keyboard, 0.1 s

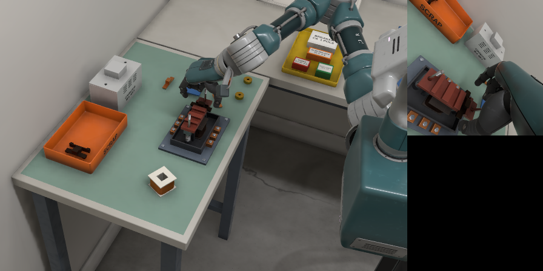R 51 872 999, 6 98 19, -93 -1 36, 46, tips 15 5 124, 15 88 126, 7 43 74, -10 40 66, -21 39 60. Base. Camera 977, 5 71 70, 100 -7 0

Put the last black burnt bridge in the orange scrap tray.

> f7 x1
